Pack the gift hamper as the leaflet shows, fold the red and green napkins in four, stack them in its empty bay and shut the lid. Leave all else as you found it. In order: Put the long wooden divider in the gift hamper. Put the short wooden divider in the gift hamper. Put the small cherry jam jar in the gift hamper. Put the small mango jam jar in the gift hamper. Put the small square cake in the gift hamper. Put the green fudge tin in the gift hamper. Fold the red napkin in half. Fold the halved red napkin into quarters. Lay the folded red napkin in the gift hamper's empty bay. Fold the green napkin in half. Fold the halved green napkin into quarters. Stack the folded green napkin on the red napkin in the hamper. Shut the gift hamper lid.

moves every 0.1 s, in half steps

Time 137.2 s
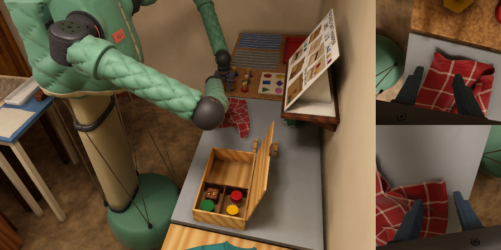C542 R515769564503600500400503491045e498666448 L532770625503600499596497471045e496639721

R495534505500506500500 L497532503
R491562513500512500500e491546531 L497562503
R490566511500510500500e491544531 L497566503
R495554505 L496554501
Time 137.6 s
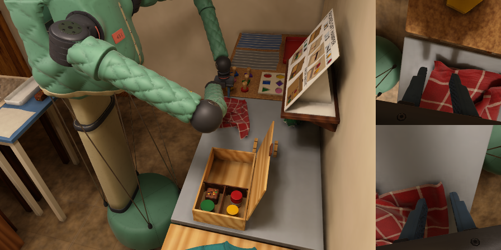C542 R514778566503600500400503497035e497673452 L532779626503600499596497471035e498644718

R496536499 L496534501
R498518499500500500491 L498516499500502498491
R502506500 L501504496
R506500499500500500491 L503500497500500500491
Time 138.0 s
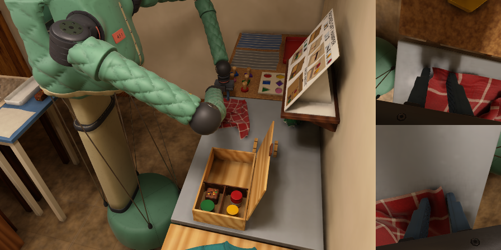C542 R514786566503600500400503498026e495676454 L532785626504600499595496470026e500647716

R508500500 L507500496
R508500500502500500491 L510500498500500500491
R508500500 L509500496
R508500498500500500495 L505500497500500500495
